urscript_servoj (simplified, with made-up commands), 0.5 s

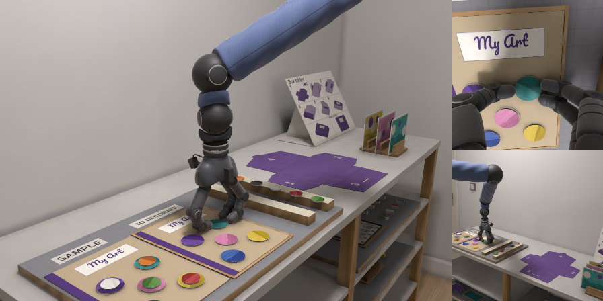R joints 83 74 -114 94 -60 -5 -117, 600 -667 24, -2 -2 -100, -68 -73 3, 41, tips 0 -33 158, 15 32 160, -15 31 160. Torso joints 841. Base. Camera 544 316 495, 4 -96 -28, -100 -4 0
servoj([1.4497, 1.2881, -1.9979, 1.6445, -1.0536, -0.0897, -2.0495])
rq_move(186)
set_thumb([0.000, -0.033, 0.158])
set_index([0.015, 0.032, 0.160])
set_middle([-0.015, 0.031, 0.160])
set_torso([0.841])
set_base([0.000, 0.000, 0.0000])

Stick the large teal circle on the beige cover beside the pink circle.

servoj([1.4577, 1.2871, -1.9965, 1.6489, -1.0781, -0.0994, -2.0424])
rq_move(174)
set_thumb([0.000, -0.037, 0.159])
set_index([0.015, 0.034, 0.160])
set_middle([-0.015, 0.033, 0.160])
set_base([0.000, 0.000, -0.0002])
